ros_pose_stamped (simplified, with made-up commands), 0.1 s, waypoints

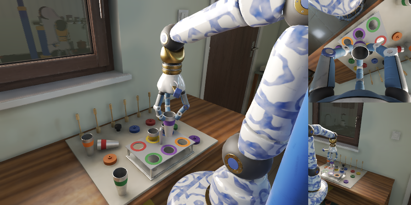R 326 1 215, 1 0 -100, 90 44 1, 39, tips 0 -26 147, 25 14 146, -23 14 147. Base. Camera -76 410 522, 69 -59 -42, -65 -76 0
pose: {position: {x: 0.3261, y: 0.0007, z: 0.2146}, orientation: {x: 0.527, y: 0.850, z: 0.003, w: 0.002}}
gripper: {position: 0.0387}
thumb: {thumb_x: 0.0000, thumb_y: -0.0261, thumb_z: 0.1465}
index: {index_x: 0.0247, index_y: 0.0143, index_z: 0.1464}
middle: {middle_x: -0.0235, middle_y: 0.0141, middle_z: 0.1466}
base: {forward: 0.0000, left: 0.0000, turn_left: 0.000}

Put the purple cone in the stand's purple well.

pose: {position: {x: 0.3248, y: -0.0015, z: 0.1672}, orientation: {x: 0.524, y: 0.852, z: 0.001, w: -0.002}}
gripper: {position: 0.0237}
thumb: {thumb_x: 0.0000, thumb_y: -0.0223, thumb_z: 0.1453}
index: {index_x: 0.0198, index_y: 0.0116, index_z: 0.1442}
middle: {middle_x: -0.0186, middle_y: 0.0112, middle_z: 0.1445}
base: {forward: 0.0003, left: -0.0004, turn_left: 0.000}
